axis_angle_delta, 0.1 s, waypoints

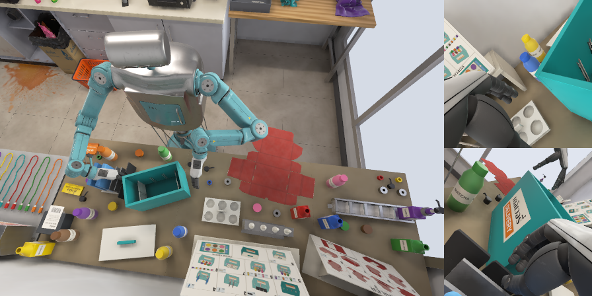R 461 -201 127, 0 20 -98, 1 98 20, 16, tips 15 31 124, 21 63 125, 4 62 126. L 420 220 236, 0 0 -100, -100 0 0, 96, tips 15 12 123, 21 -106 124, 4 -106 125. Base. Camera 661 376 1205, -38 -5 -93, -12 99 -1

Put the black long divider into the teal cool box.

right position: -0.1 0.1 -1.4; rotation: 0.98 0.17 0.00 0.2; gripper: 1.6; thumb: 0.0 0.0 -0.1; index: 0.0 0.0 0.0; middle: 0.0 0.1 -0.1
left position: 0.0 0.0 0.0
base: 0.0 0.0 0.0
